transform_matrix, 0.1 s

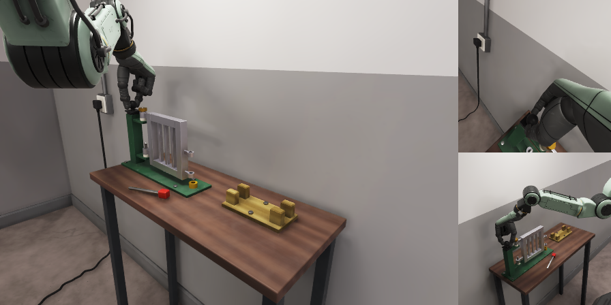R 555 497 919, -6 16 -99, 96 27 -1, 12, tips 20 34 148, 21 76 149, 8 54 76, -14 51 68. Camera 58 -261 1043, 76 57 -31, 61 -79 2
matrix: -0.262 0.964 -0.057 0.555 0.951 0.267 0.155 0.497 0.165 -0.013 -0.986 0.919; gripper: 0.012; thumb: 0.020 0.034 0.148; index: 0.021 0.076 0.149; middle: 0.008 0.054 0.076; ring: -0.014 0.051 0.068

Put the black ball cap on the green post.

matrix: -0.261 0.964 -0.057 0.556 0.952 0.267 0.153 0.496 0.162 -0.015 -0.987 0.916; gripper: 0.000; thumb: 0.023 0.068 0.135; index: 0.027 0.044 0.136; middle: 0.008 0.053 0.077
